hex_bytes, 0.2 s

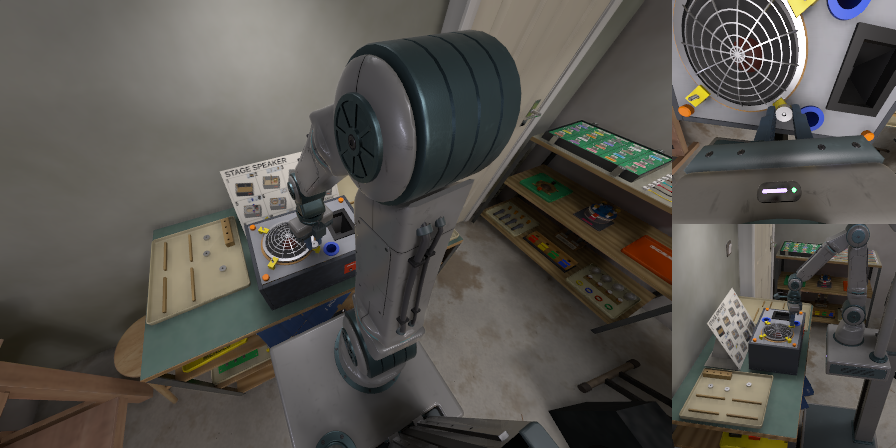R -66 548 382, -1 100 1, 79 0 62, 23. Base. Camera 1599, 0 77 64, 100 0 0

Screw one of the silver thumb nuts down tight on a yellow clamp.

80C7FD7F47F77EE32EA81800800800
